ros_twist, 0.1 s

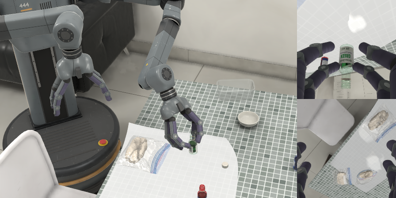R 670 17 358, 0 0 -100, 0 100 0, 151, tips 22 -87 176, 22 87 176, -22 87 176, -22 -87 176. L 740 372 91, 58 16 -80, -20 98 5, 45, tips 22 32 176, 22 -32 176, -22 -22 174, -22 22 174. Camera 1962 -198 1325, -75 26 -61, 37 93 -6

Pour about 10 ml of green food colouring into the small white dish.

right_twist: {linear: {x: 0.000, y: 0.000, z: 0.000}, angular: {x: 0.00, y: 0.00, z: 0.00}}
right_gripper: {position: 0.151}
right_thumb: {thumb_x: 0.000, thumb_y: 0.000, thumb_z: 0.000}
right_index: {index_x: 0.000, index_y: 0.000, index_z: 0.000}
right_middle: {middle_x: 0.000, middle_y: 0.000, middle_z: 0.000}
right_ring: {ring_x: 0.000, ring_y: 0.000, ring_z: 0.000}
left_twist: {linear: {x: -0.080, y: 0.209, z: 0.007}, angular: {x: 0.30, y: 0.51, z: -0.41}}
left_gripper: {position: 0.045}
left_thumb: {thumb_x: 0.000, thumb_y: 0.000, thumb_z: 0.000}
left_index: {index_x: 0.000, index_y: 0.000, index_z: 0.000}
left_middle: {middle_x: 0.000, middle_y: 0.000, middle_z: 0.000}
left_ring: {ring_x: 0.000, ring_y: 0.000, ring_z: 0.000}
